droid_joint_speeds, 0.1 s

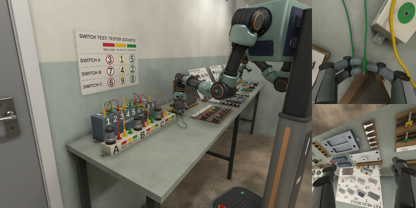R joints -3 11 138 1 -110 -92, 428 -293 223, 42 -15 -89, -6 98 -19, 126, tips 0 -75 146, 12 74 147, -12 74 147. L joints 9 -1 91 -4 -97 -133, 479 246 29, 5 5 -100, 68 73 7, 6, tips 0 13 130, 12 -10 130, -12 -10 131. Torso joints 822. Base. Camera -403 1020 420, 80 -54 -28, -56 -83 1

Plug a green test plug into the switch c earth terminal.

[0.00, -0.01, 0.01, -0.01, 0.00, -0.01, 0.00, 0.000, 0.000, 0.000, 0.000, 0.000, 0.000, 0.000, 0.000, 0.000, -0.03, 0.11, 0.27, 0.23, -0.22, 0.01, 1.00, 0.000, -0.043, -0.029, 0.000, 0.031, -0.019, 0.000, 0.039, -0.018, 0.000, 0.000, 0.000, 0.00]
